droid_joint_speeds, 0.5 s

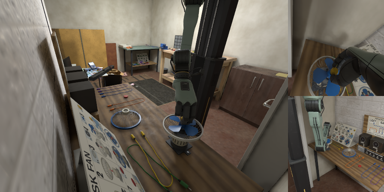R joints -54 6 108 10 -79 -15, 341 453 962, 0 0 -100, 34 94 0, 29, tips 19 32 149, 31 80 150, 8 80 150, -13 49 78. Torso joints 773. Camera 653 840 1301, -27 -85 -46, -96 29 3

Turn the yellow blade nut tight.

[0.24, 0.30, -0.41, 0.75, -0.48, -1.39, 0.75, 0.000, 0.000, 0.000, 0.000, 0.000, 0.000, 0.000, 0.000, 0.000, 0.000, -0.002, 0.002, 0.000]
